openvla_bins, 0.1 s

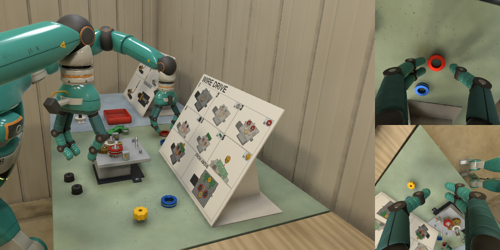R -219 56 647, -5 95 32, -95 -14 26, 28, tips 0 -23 146, 12 22 147, -12 22 147. L -87 7 1207, -5 94 34, 86 -13 49, 47, tips 0 33 146, 12 -31 147, -12 -31 147. Base. Camera 444, 4 -94 -33

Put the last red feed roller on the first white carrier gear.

128 128 128 128 128 128 58 128 128 128 128 128 128 128 128 128 128 131 129 128 128 128 96 128 128 128 128 128 128 128 128 128 128 128 128
